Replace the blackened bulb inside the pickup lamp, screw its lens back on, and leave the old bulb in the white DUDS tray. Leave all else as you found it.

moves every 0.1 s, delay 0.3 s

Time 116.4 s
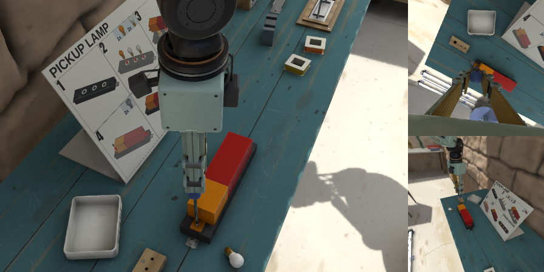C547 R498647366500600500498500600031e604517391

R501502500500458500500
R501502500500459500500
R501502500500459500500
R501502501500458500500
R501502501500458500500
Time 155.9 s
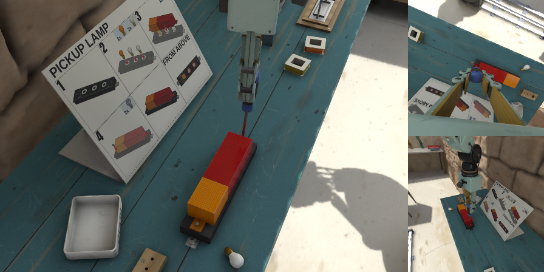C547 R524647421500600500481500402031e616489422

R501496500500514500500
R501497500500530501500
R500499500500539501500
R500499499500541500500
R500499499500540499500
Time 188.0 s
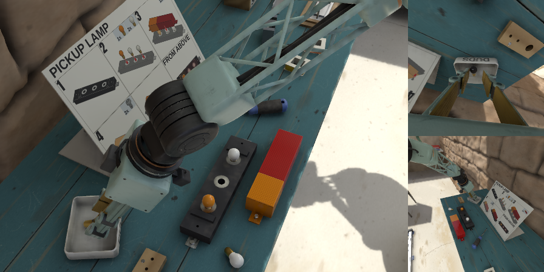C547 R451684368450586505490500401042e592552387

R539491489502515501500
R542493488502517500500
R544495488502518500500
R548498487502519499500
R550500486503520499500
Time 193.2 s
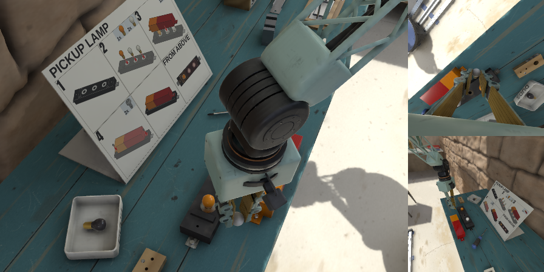C547 R517676366499599511404502472024e606518382

R495495533470516499500
R494498532471516501500
R494500533473517503500
R495503531476517503500
R496504528480516504500
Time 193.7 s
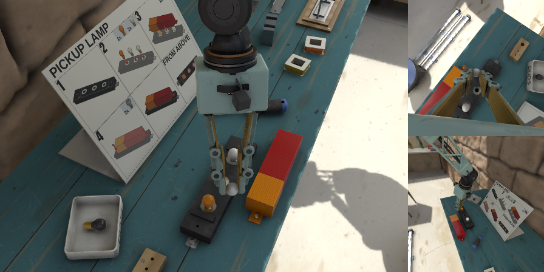C547 R515673382503593463400502497024e600516418

R496507520487512503500
R498512512493507502500
R499511505
R500506501499501500500
R500500500
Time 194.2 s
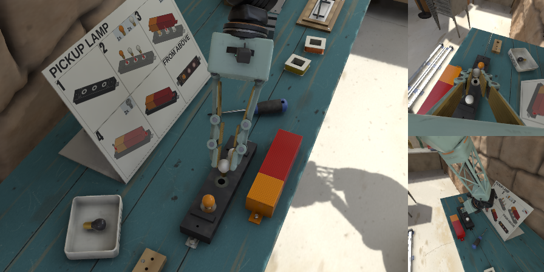C547 R513674396483573433403500524024e599520443

hold
hold
R500504500
R500511500500501501500
R500513500
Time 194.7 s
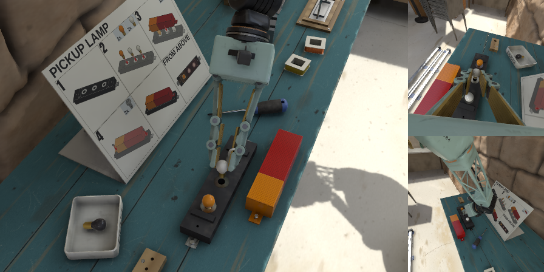C547 R512677398481571432404500527024e598523445

R500511500
R500507500
R500506500
R500504500
hold
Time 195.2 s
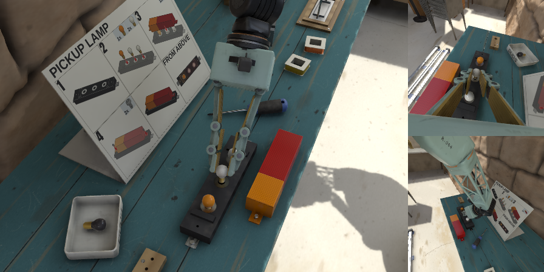C547 R512681398480570432404500528024e597526445

hold
R501500499507500498500
R500500499514500496500
R500499498519500495500
R500499499520500495500
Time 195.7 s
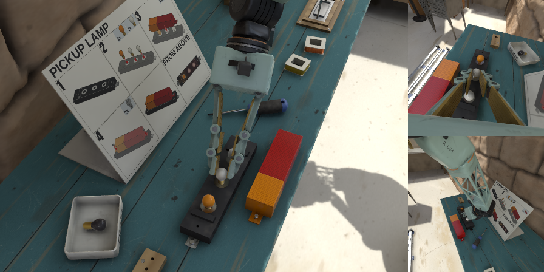C547 R512683398480571432404500528024e597527445

R500499499519500495500
R500499499519500495500
R499499499519500495500
R499499498519500495500
R499500497519500495500
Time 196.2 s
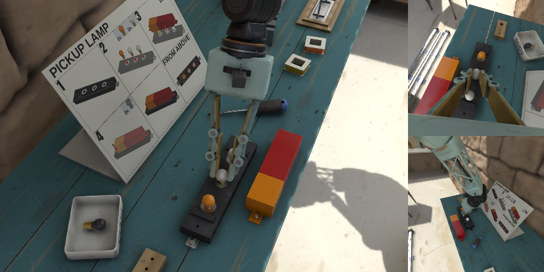C547 R512683397487588454404500527024e599518432

R500500497519500495500
R500501498519500496500
R500500498518502496500
R500501499513512497500
R501501499505523499500
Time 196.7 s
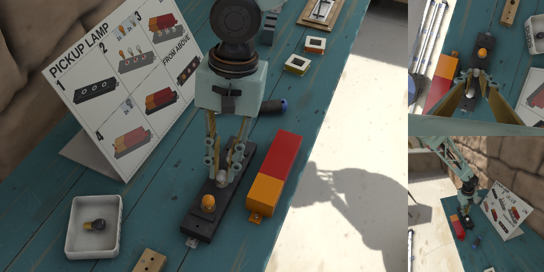C547 R512683395496598483404501527024e600517415

R502501500499529501500
R502501500498530500500
R501501500500530499500
R501502500501530499500
R501502499500530500500
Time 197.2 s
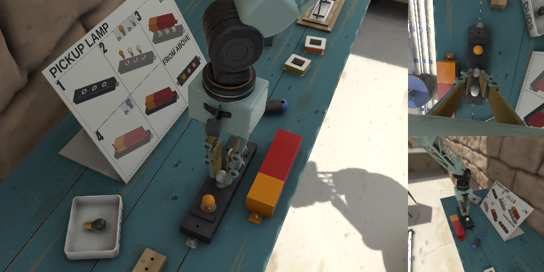C547 R512683395500600500415500553024e600519406

R501502499500529500500
R501502499499529500500
R501502499500530500500
R501502499500530500500
R501502499499529499500
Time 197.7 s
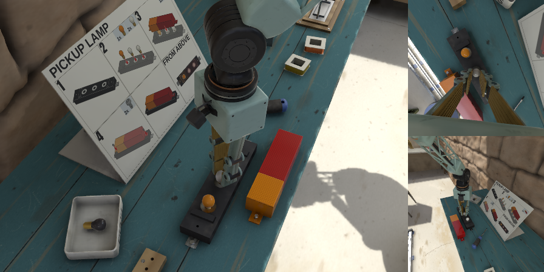C547 R513683394500600500456499590024e600519405

R500503499499529500500
R500503498500530500500
R500503498500531500500
R500502499500529500500
R500502499499518500500
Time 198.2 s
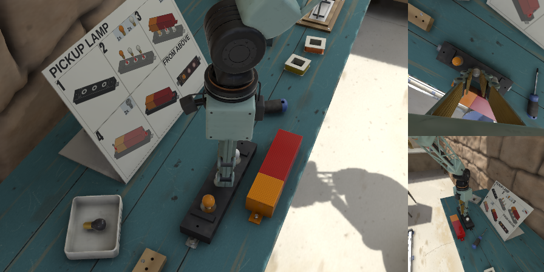C547 R513683393500600500510500600025e600519405

hold
hold
R500500500
R500499500
R500498500
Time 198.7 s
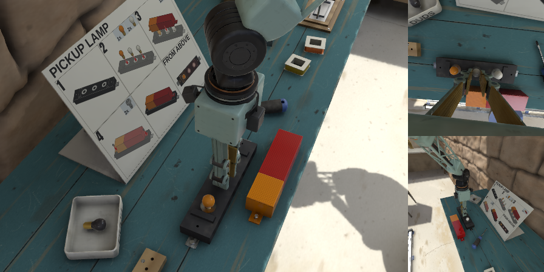C547 R513683393500600500546500589024e600520404

R500497500
hold
hold
R500497500500501500520
hold
R500497500500500500500
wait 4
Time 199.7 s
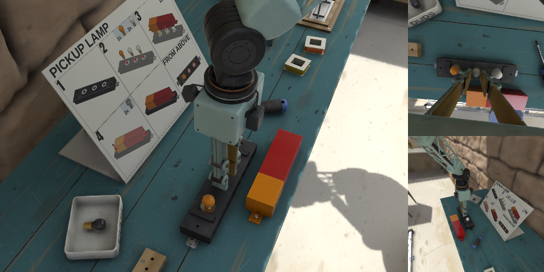C547 R513682393500600500546500589037e600519404

hold
R500489500
R501479500500499500532
R505477502500492500500
R510485503500484499500
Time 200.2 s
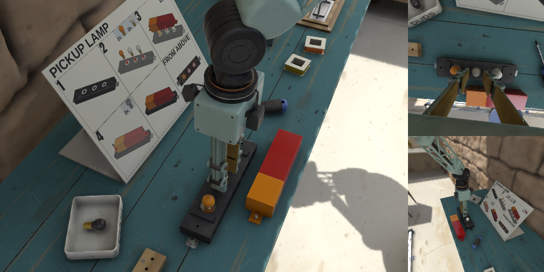C547 R513682393500600500546500589044e600519404

R513491504500478499500
R516492505500474499500
R517495506500472499500
R518498506500472499500
R518499506500472499500
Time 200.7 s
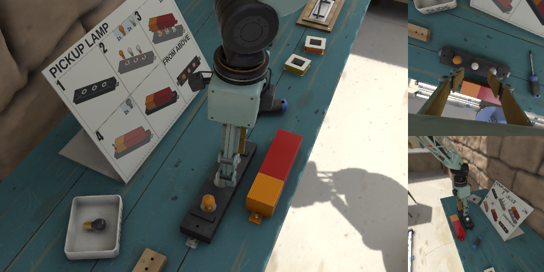C547 R517673394499600500522500598076e604511405

R518500506501471500500
R518500506501471499500
R519499505500472499500
R519501506500472499500
R518503506500472499500
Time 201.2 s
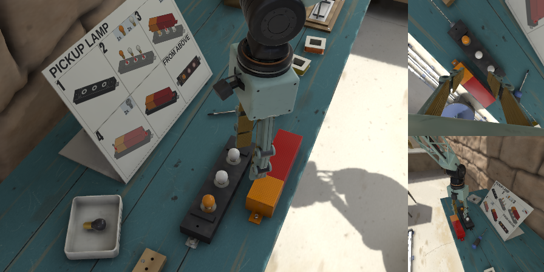C547 R527673397499600500468500595076e608503407

R517504505500472499500
R516505505501473499500
R515506504501476499500
R512506503500481499500
R508508503500487499500
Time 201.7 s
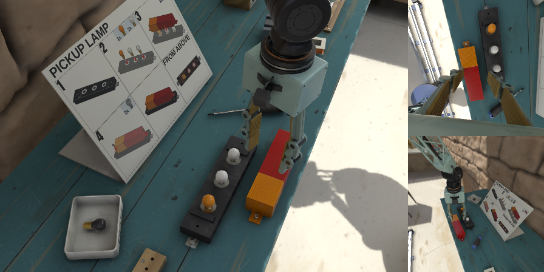C547 R537674400499600500425500566076e611498409

R504509501500493499500
R502506500500497500500
hold
hold
hold
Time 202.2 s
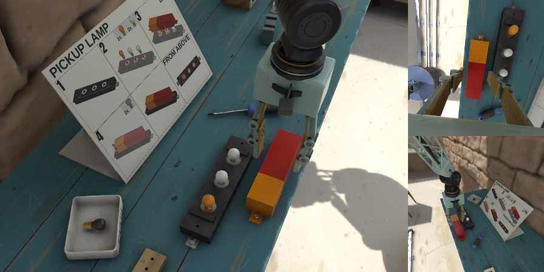C547 R541678401500600500410500543076e611498409

R500509500
R500517500
R500523500
R500521500500500500500
R500518500
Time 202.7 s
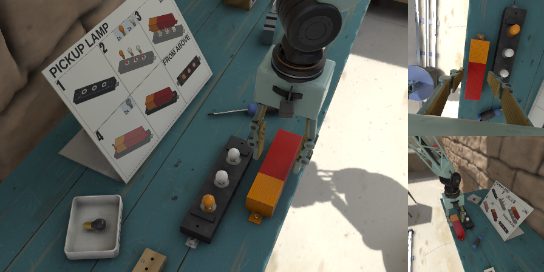C547 R541680401500600500410500543076e610499409

R499514500
R500507500
hold
hold
R500499500500500500468
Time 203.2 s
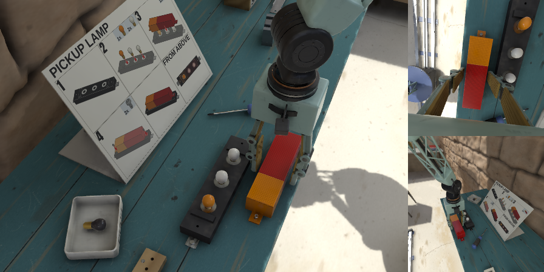C547 R541690401500600500410500543076e606506408

hold
hold
hold
hold
hold
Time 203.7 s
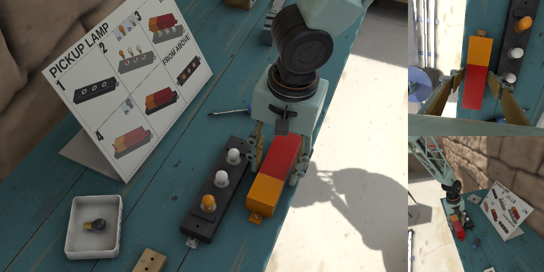C547 R541690401500600500410500543070e606507408

hold
hold
hold
hold
hold
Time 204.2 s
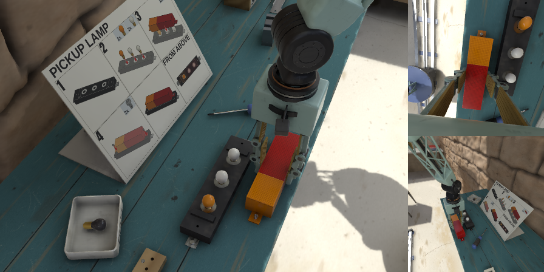C547 R541690401500600500410500543057e606507408

R500498500
R500494500
R500488500
R501483500
R501477500
R500471499
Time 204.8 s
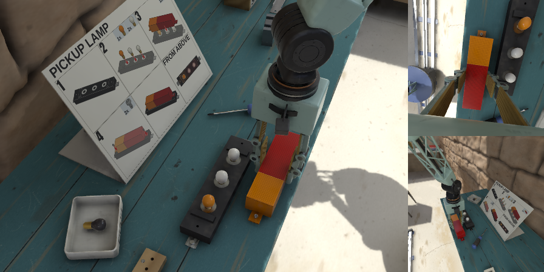C547 R541689401500600500410500543057e606506409

R496468499
R490469498
R478479494
R464491490
R456499488
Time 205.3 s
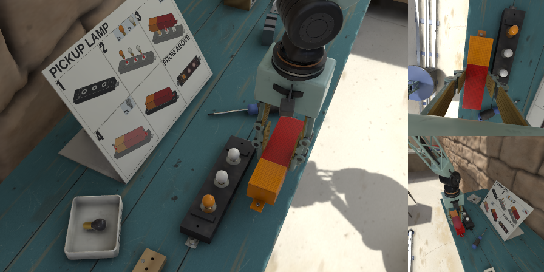C547 R541676401499600500410499543057e612497409

R455501488
R457503488
R461507489
R474515493
R487522497
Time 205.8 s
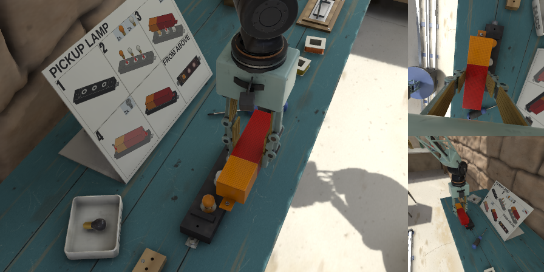C547 R521670396503600500410502543057e605508406

R496523500
R499518501
R500510501
hold
hold
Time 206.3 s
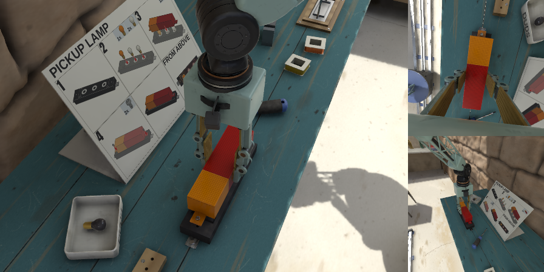C547 R511678393501600500410501543057e600518405

hold
hold
R500503500
R500505500
R500506500
R500505500
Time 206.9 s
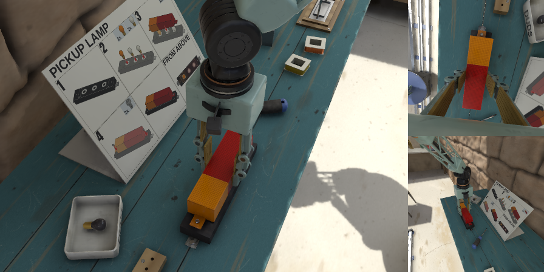C547 R511680394500600500410500543057e600519405

R500505500
R500504500
R500502500
hold
hold
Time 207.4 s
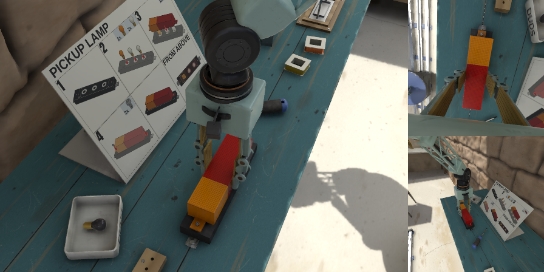C547 R511683393500600500410500543057e599521405

hold
R500502500500500500521
hold
hold
hold
hold
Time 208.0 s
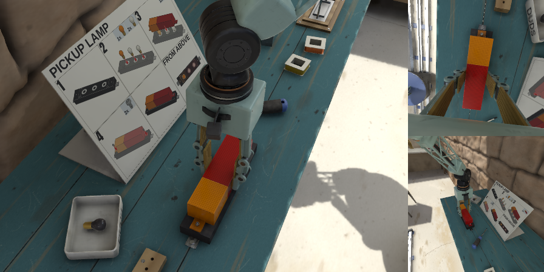C547 R511683393500600500410500543065e599521405

hold
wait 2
R500490500
R500481500500500500478
R501473501499502500500
R502473502497505499500
